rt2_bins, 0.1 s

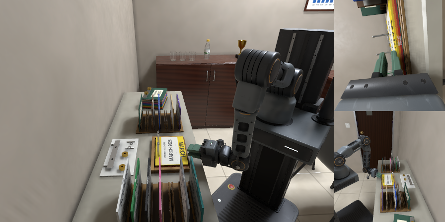R 400 -172 53, 32 -93 -17, -13 13 -98, 14. Base. Camera 908 212 569, -61 -64 -46, -72 70 -1

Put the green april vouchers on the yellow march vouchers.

0 129 128 135 134 122 118 196 128 128 128
